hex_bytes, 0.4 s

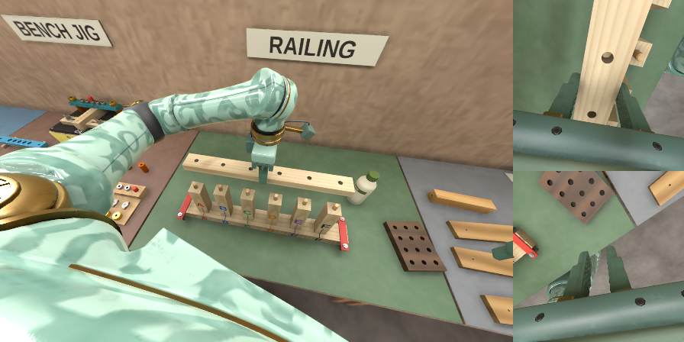R 475 358 78, 0 100 0, 83 0 -56, 21. L 22 371 293, -1 100 0, -19 -1 -98, 45. Base. Head 28 52. Camera 1417, 0 78 62, 100 0 0

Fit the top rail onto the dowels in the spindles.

800800800800800800CFF81093380380381C7C5ADD800800800800800
